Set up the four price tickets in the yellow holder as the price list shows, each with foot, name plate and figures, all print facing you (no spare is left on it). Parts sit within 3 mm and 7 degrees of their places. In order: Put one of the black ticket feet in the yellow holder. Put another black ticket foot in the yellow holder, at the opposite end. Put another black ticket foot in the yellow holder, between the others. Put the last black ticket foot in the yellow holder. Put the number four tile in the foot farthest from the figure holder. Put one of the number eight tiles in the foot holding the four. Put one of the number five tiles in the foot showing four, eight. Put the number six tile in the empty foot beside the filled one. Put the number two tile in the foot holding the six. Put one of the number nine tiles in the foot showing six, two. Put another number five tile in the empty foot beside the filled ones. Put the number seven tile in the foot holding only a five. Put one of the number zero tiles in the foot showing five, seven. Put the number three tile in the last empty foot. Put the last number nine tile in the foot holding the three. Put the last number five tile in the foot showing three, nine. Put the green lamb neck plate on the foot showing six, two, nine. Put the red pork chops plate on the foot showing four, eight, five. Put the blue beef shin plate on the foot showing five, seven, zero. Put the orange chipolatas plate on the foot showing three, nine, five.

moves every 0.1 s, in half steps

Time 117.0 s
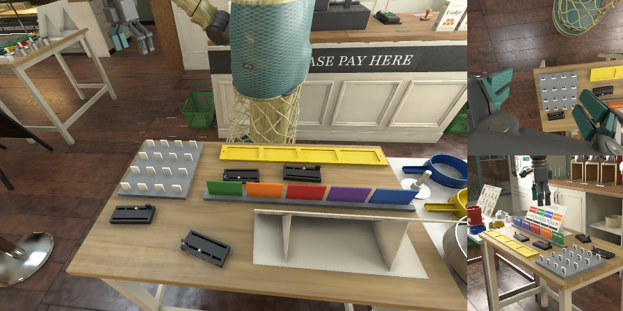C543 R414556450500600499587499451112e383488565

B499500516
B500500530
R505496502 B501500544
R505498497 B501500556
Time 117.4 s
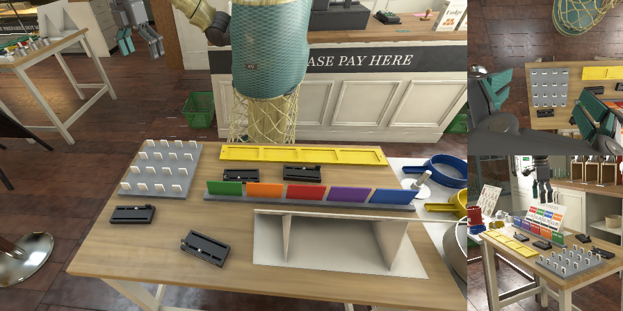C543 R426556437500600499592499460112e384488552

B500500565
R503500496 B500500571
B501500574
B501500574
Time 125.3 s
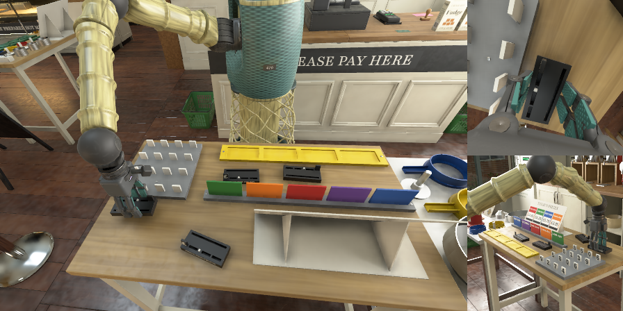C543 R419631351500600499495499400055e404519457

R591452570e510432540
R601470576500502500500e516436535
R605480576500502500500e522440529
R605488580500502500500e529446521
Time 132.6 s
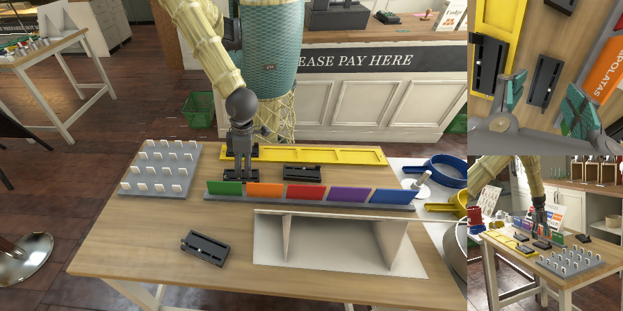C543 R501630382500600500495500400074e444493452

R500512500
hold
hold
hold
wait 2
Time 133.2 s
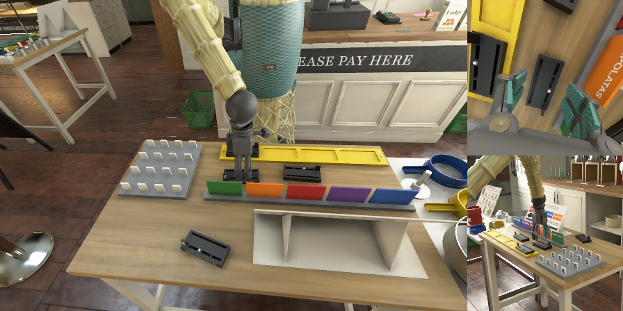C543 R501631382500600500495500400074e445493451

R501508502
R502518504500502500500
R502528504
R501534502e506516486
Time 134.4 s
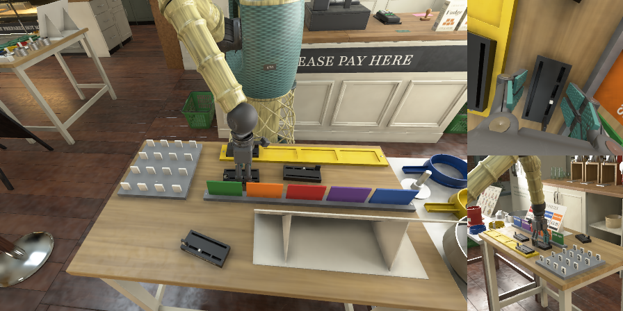C543 R501641382500600500494500400070e448498447

hold
hold
hold
hold
R500486500
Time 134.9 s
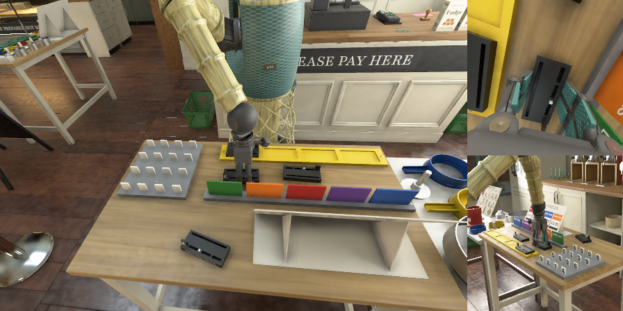C543 R501641383500600500494500400055e448497447

R503470501500498500500
R522460504500482500500
R545460508500464500500e497494506
R562470510501450502500e503504496
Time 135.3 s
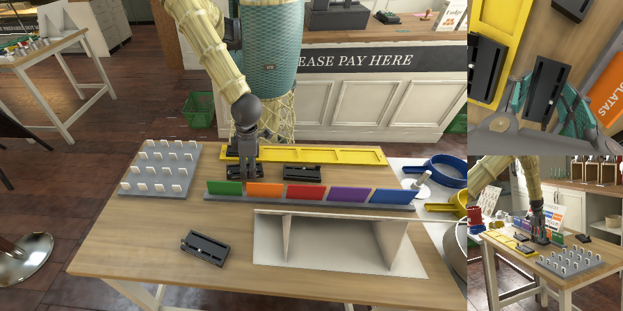C543 R506634384500600499507499400055e447495449

R572478512500442500500e509510491
R577484514499438498500e515512485
R579486513499436498500e516514483
R578488511497436499500e517518480
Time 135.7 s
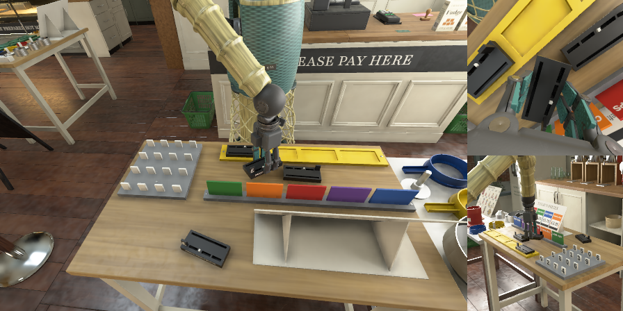C543 R522630386500600499551499414055e450497446

R577490514500438500500e517520480
R577492514499438498500e520522478
R577492514499438498500e522524477
R577494514499438498500e524526476
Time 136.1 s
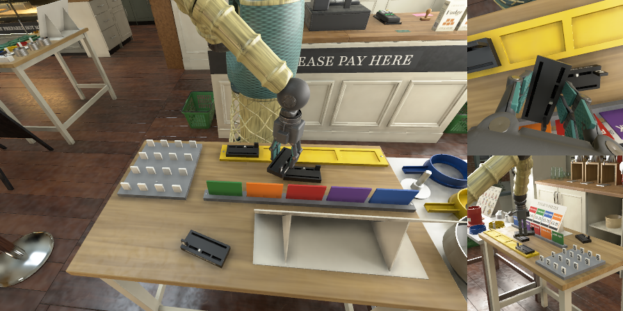C543 R538628389501600498585498447055e455502442

R577496514499438498500e525528475
R577496514499436498500e527528474
R577496514499436498500e532530474
R577498514499438498500e533530476
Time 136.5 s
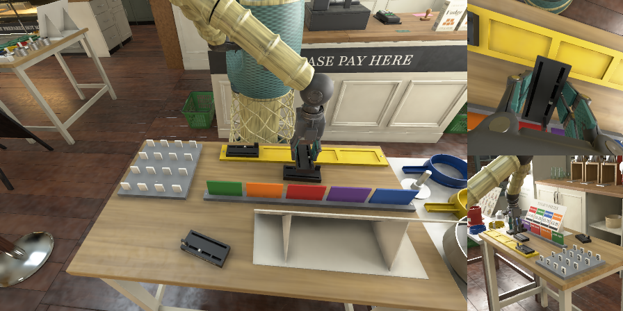C543 R555627392502600498600498492055e461508436

R577500514499438498500e534534475
R578500515501438497500e537534476
R577500514501438497500e539534475
R577500514499436498500e542536476
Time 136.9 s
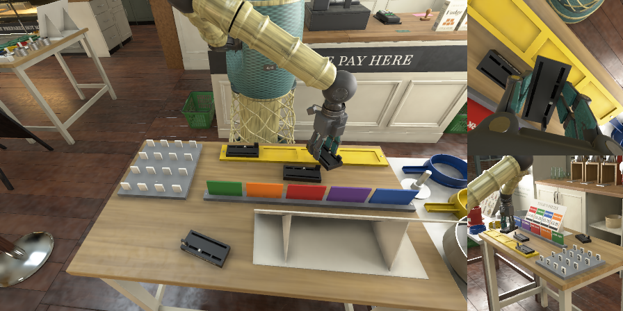C543 R572627395503600500592497538055e470515431

R577502514499438498500e545536479
R576506516501438497500e548540479
R577504514501436497500e549540481
R577506514499436498500e552542482
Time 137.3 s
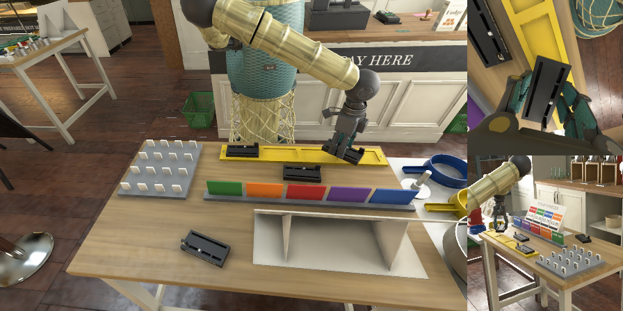C543 R588628398504600502564496576055e480524426

R575508515499438498500e554542483
R570512513501444497500e552540486
R563516512501450497500e551538489
R550518510499458498500e543534491
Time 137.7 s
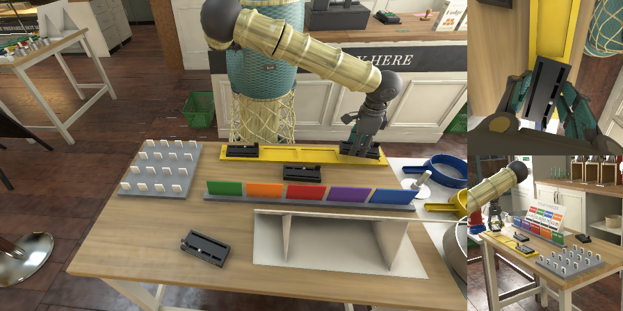C543 R603631400503600504526495596055e492533423

R539520506499468498500
R522520504499482498500
R508518503
R501510502
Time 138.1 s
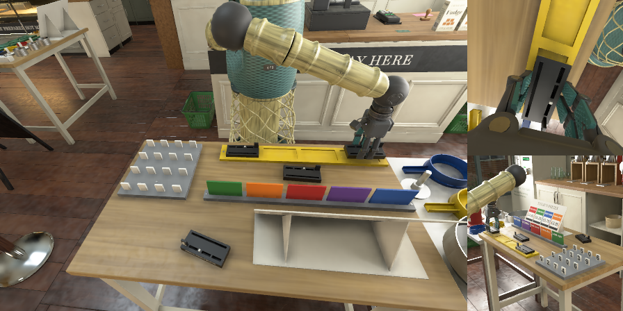C543 R609636401503600504511495599055e497537422

R498504501500500500500
R500500500
hold
hold
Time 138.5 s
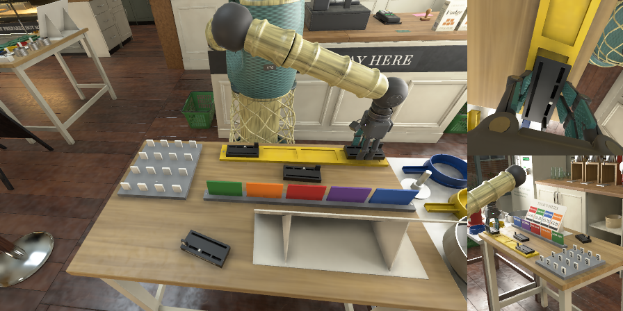C543 R609636401503600504511495599055e497537422

hold
hold
hold
R498498501
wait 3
R498500501
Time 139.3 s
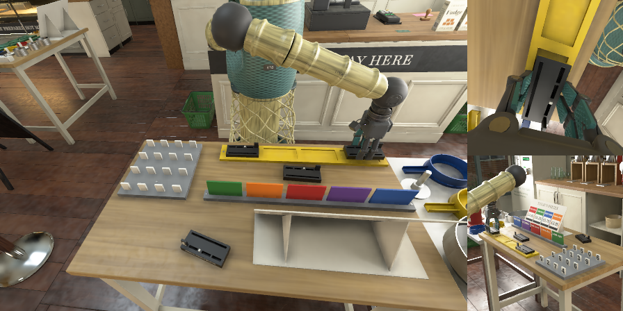C543 R609636401503600504511495599055e497537422

R494502501
R489504501500498500500
R489504501
R495508503
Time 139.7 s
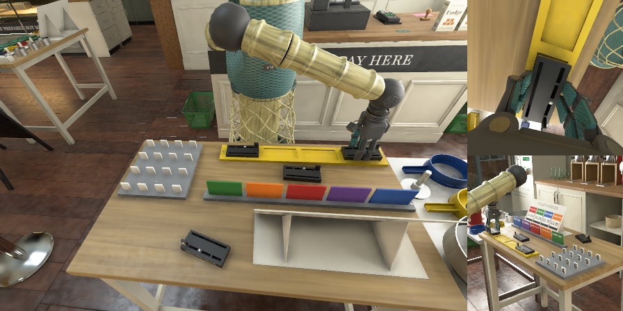C543 R607637402503600504510496599055e496537422

R498510501
R500510500
R500498500
hold
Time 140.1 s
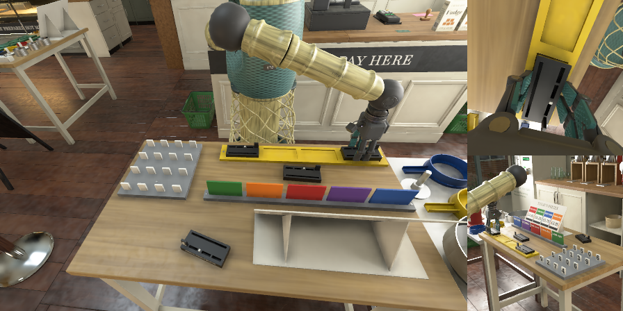C543 R607638401503600504510495599055e496537422

hold
hold
hold
hold
R494500497
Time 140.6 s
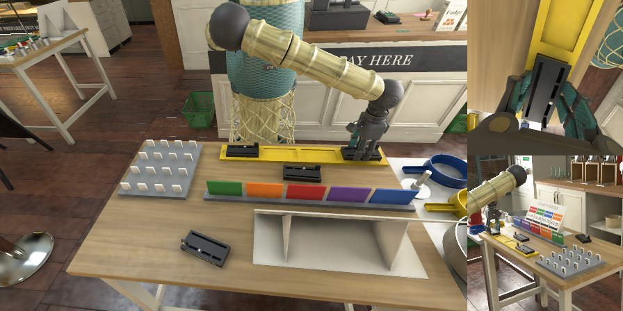C543 R607638402503600504510495599055e496537422

R487500493
R490502494496500502500
R495504498494500505500
R498506501494498505500
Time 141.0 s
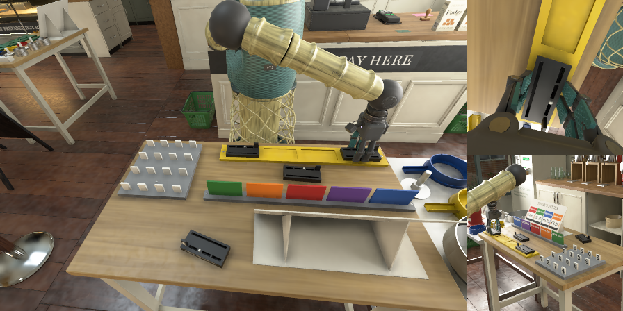C543 R606638401502600502511498599055e496536422

R499504503496498505500
R499502503
hold
hold
hold
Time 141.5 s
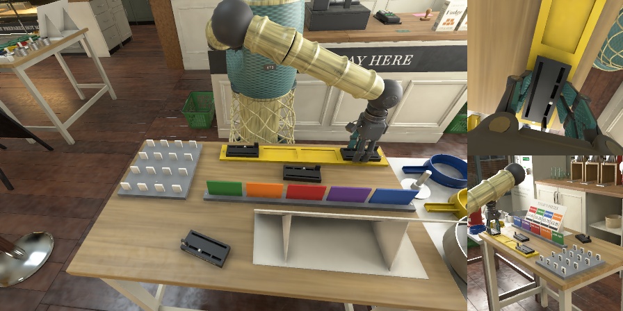C543 R606639401501600500511500599055e498535423

R498500501500500500513
R500502500
hold
hold
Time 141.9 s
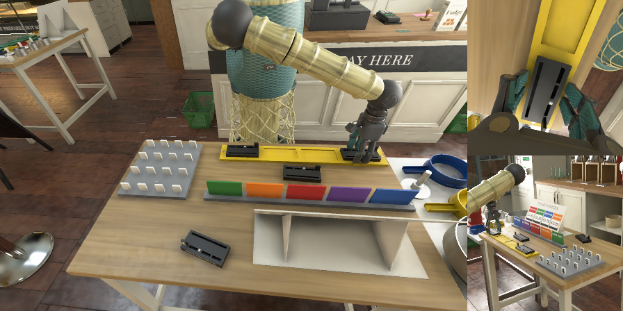C543 R606639401501600500511500599069e498535423

hold
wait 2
R499486498
R493470495500500500505e488488502
R470454482500502500500e465480502
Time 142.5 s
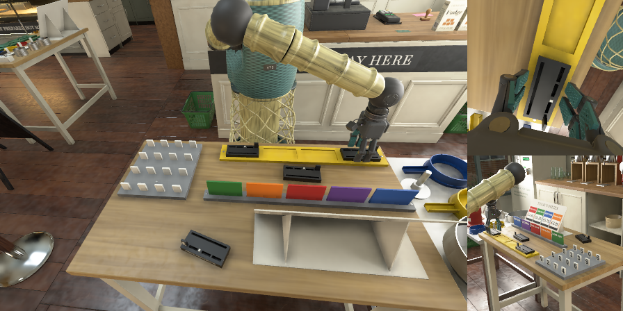C543 R606636401501600500511500599069e496534423

R444446466500504500500e444474505
R421440453500504500500e422470507
R412438449500506500500e417470510
R408438445501506502500e418472511
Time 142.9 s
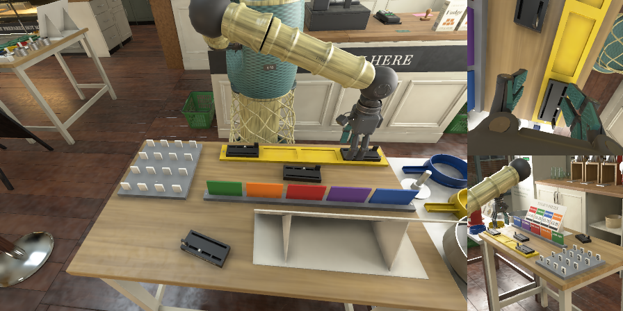C543 R590624392501600500514500599074e481528424

R404440442501506502500e419476513
R404444442501506502500e420480515
R401448441500508500500e425484517
R401448441498508501500e428486518
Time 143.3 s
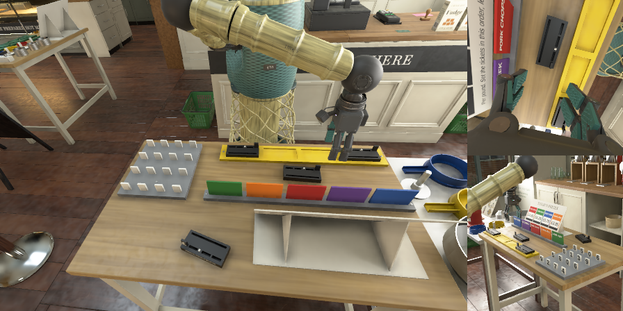C543 R569611379501600500519500598074e464523428

R401452441499506503500e432490517
R400454439501506502500e439492516
R399456438501506502500e441494517
R398458438500506500500e444496518
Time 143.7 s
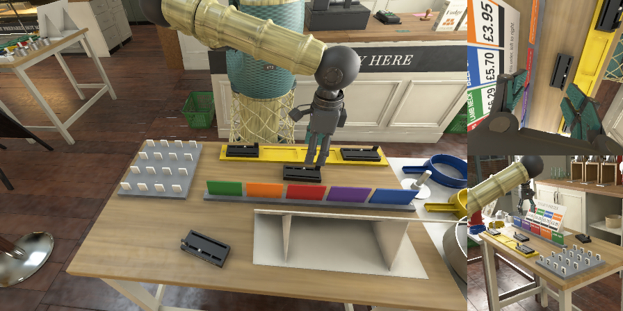C543 R548601366501600500524500597074e449522431

R399464440498508501500e450498517
R398468438499508503500e454502515
R397470437499506503500e459506512
R394476436500506500500e461508512
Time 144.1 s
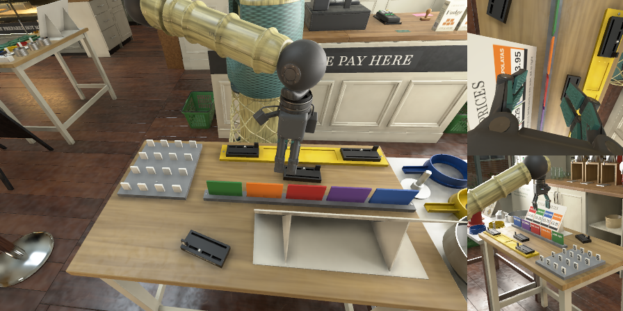C543 R525594353501600500529500596073e439522435

R395482438500508500500e466512509
R394490436499508503500e471518504
R394498436499506503500
R394510436498506501500
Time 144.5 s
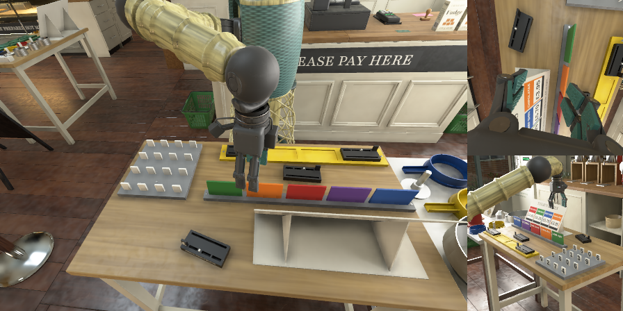C543 R502591339501600500534499594074e432526436

R395522438498508501500e484528495
R401542441499508503500e487542489
R410562445499506503500e492548484
R426584453498504501500e493550486
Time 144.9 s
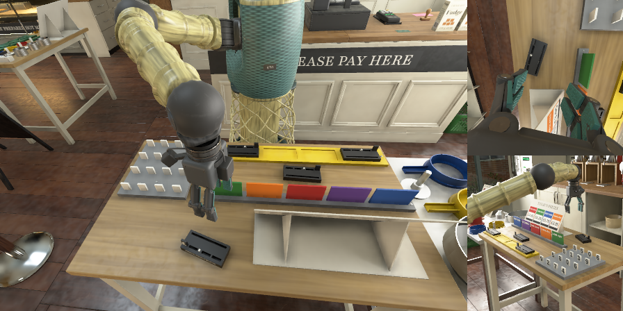C543 R480600326500600501539499592073e429534434

R440596464498504501500e493554486
R460602476e496554484
R478596484498502501500e496550488
R493582495e497540490
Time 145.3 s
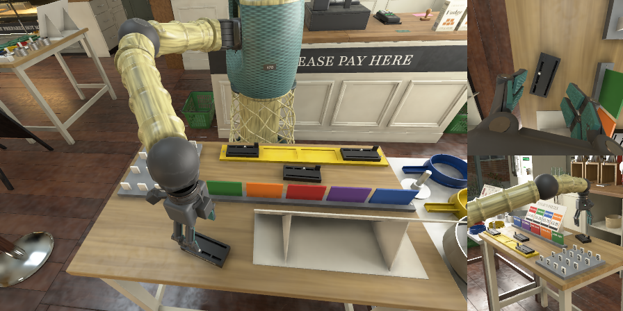C543 R470621320501600501541499591073e428546431

R497562499e497528495
R500542500e498520496
R503524501
R503510501
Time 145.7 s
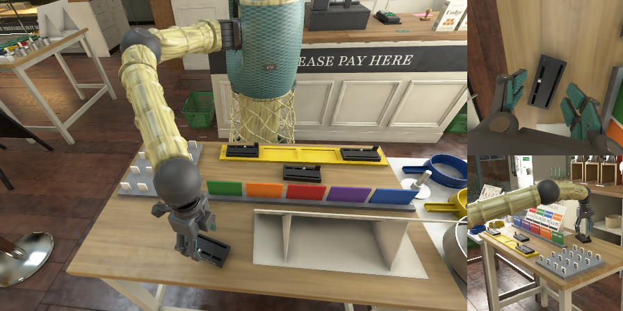C543 R469631319500600500541500591074e428550430

R501504502
hold
hold
hold
hold
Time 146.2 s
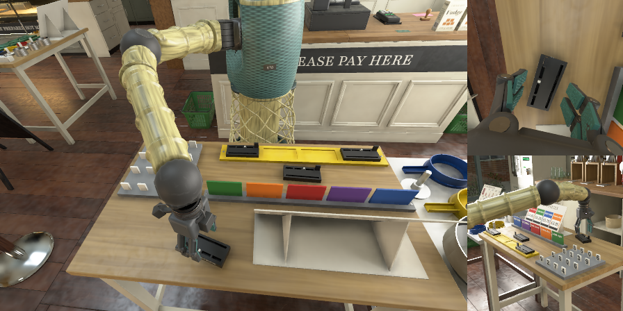C543 R469631320500600500541500591074e428551430

hold
R503498501
hold
R503498501
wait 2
R501514502
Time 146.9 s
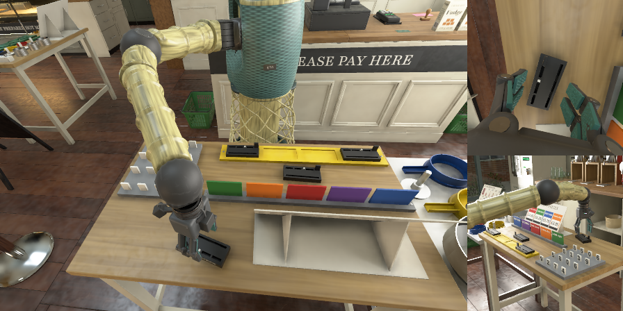C543 R470631320500600500541500591073e428550430

R499528503500502500500
R499538503
R500536500
R501528502
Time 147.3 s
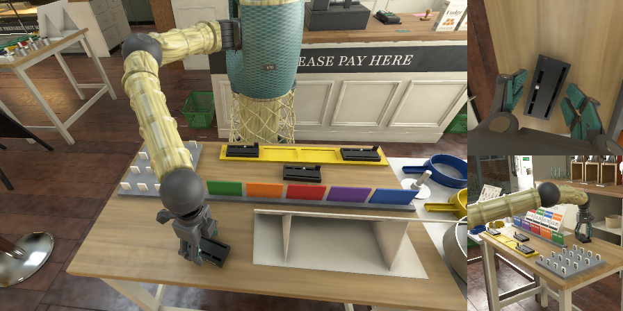C543 R469639320500600500542500591074e428553429

R501516502
R501508502
hold
hold
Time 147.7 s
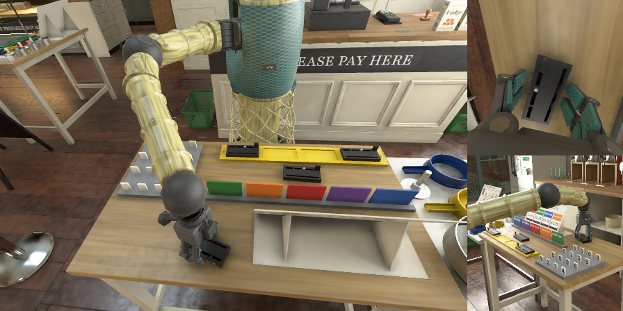C543 R469641320500600500542500591074e428554429

R502498499500500500471
hold
hold
hold
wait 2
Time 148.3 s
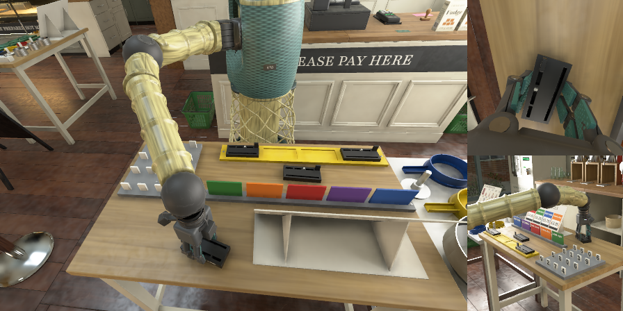C543 R470641320500600500542500591055e428554429

R500484500
R500464500e496488505
R500432500e496470509
R501404502e498456510
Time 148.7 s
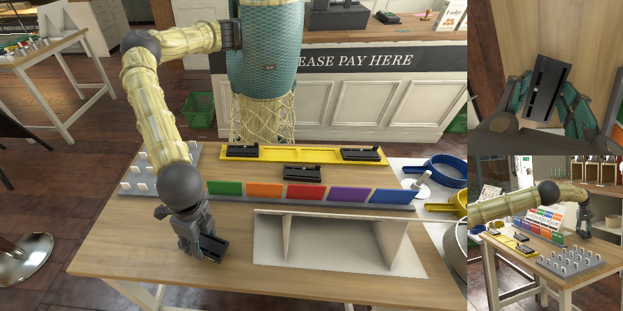C543 R469631320500600500542500591055e428551430

R506380503500504500500e500444513
R512372510501508502500e503442514
R524372519501518502500e505436518
R538380530500530500500e506432520
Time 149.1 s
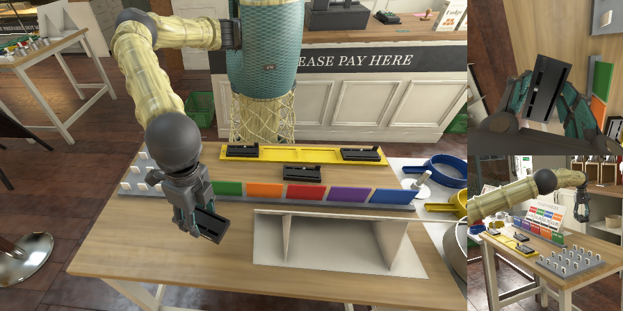C543 R473605323500600499551501586055e428538433

R557396544502542499500e505434522
R571414558502554499500e503436523
R579442565502560499500e503442523
R583466567502562499500e507450521
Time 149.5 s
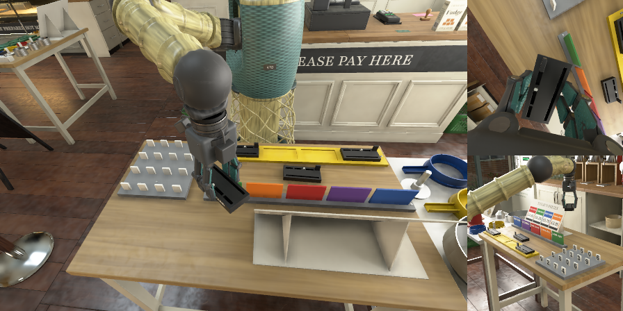C543 R488589335500600499580500560055e428524438

R583486567502564499500e509456518
R583498567501564497500e512460514
R584508569501564497500e515460515
R584516569501564497500e522464511
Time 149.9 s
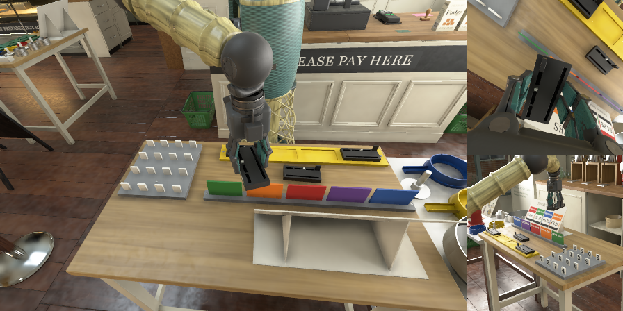C543 R506589349501600499599499516055e430515442

R583522567501564497500e527464508
R583528567501564497500e532464506
R583534567500564500500e539464505
R584536569499564498500e545466504
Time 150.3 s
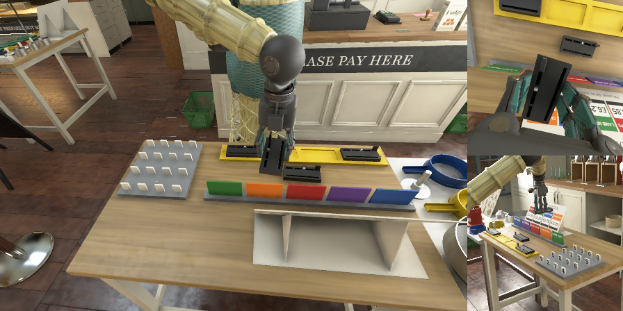C543 R523596364501600498595498469055e437507444

R582542570499564498500e554464503
R581544568499564498500e563464503
R581548568499564498500e572466500
R582550565499564498500e580466501
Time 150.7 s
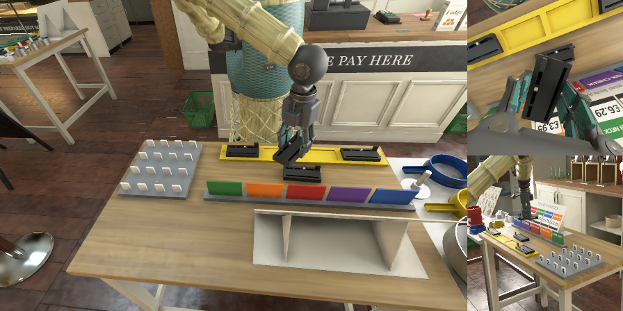C543 R541606378501600497570497428055e451499445

R580554566500564500500e591468502
R581558568500562500500e601470503
R583560567499562498500e609474506
R580564566497562499500e617478508
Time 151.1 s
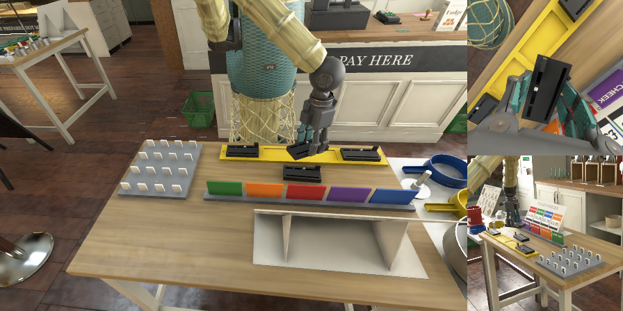C543 R559619393499600496529497404055e473492445

R573564561498558501500
R565560554500552500500
R552552543500540500500e611488523
R537544532500530500500e608484534
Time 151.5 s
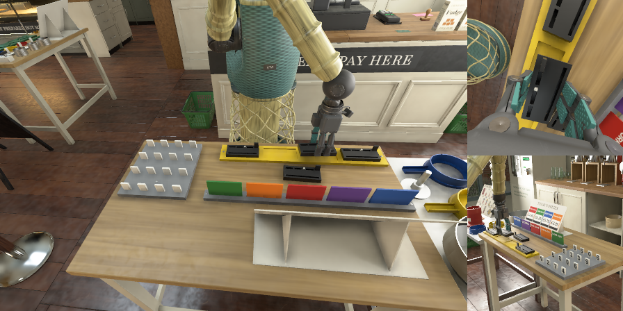C543 R571632403497600497494496400055e498490449

R521530518497516499500e577490527
R506518508e541498513
R498508501500502500500e515500503
R499502498e505502502
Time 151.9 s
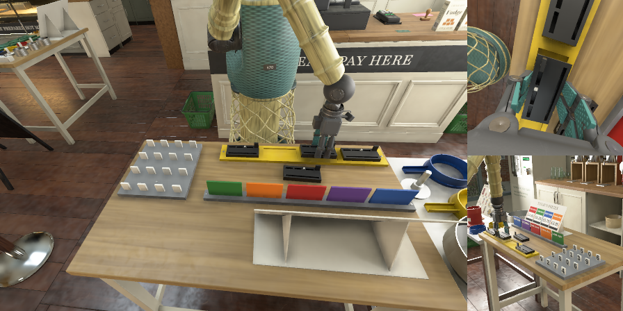C543 R573636405498600496489496401055e509489452

Re503502501
hold
hold
R498500501
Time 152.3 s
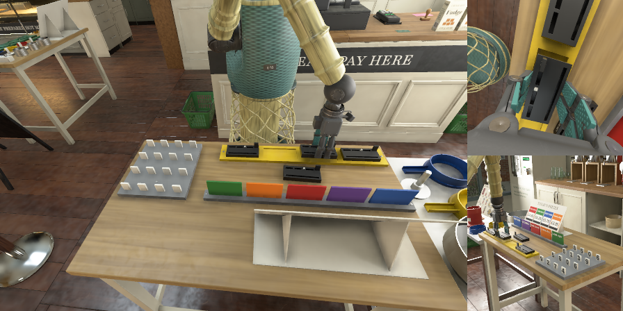C543 R573636405497600496489496401055e510489453

R500500500
R504502500500498500500
R506506499499496498500
R506508499
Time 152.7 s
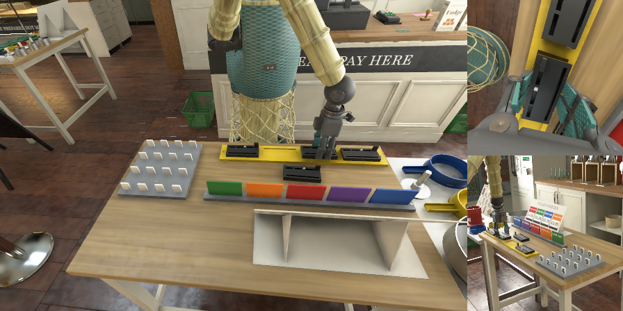C543 R574637405498600496491495401055e510489452

R503508501
R500510500
R500510500
R500498500
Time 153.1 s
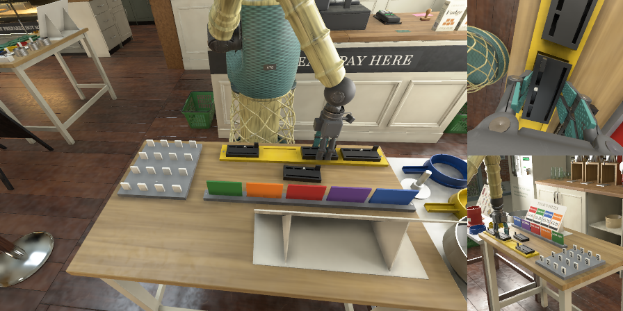C543 R574638405498600495491495401055e511490452

hold
hold
hold
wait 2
R507500505
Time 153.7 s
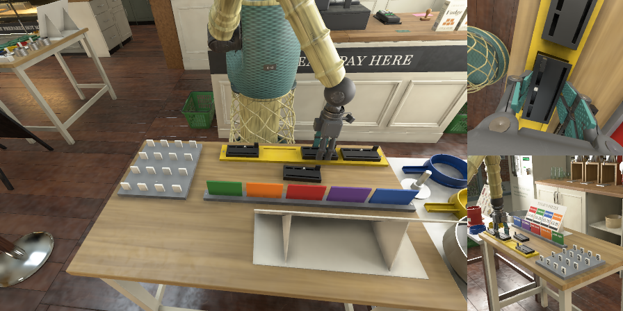C543 R574638405498600496491495401055e511490452

R512500510
R508502507504500498500
R502504504507500496500
R500506500506498495500
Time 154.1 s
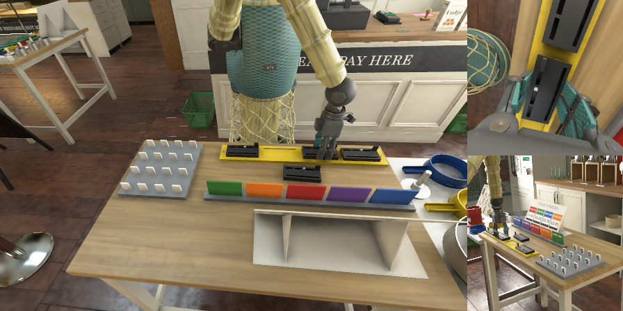C543 R575638405499600497489497401055e511491451

R497506499505498497500
hold
hold
R500500500500500500513
